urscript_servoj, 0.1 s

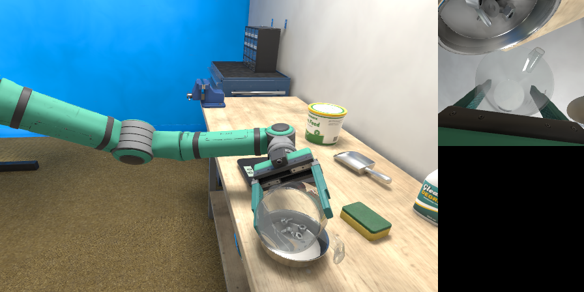R joints -26 56 49 57 -125 -92 110, 719 -197 142, -27 -96 -9, 84 -27 47, 110. Camera 532 -535 454, 14 89 -44, 99 -14 3
servoj([-0.4509, 0.9776, 0.8629, 0.9985, -2.1795, -1.6015, 1.9174])
rq_move(37)

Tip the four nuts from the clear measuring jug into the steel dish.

servoj([-0.4394, 0.9752, 0.8484, 0.9662, -2.2033, -1.6148, 1.9211])
rq_move(57)
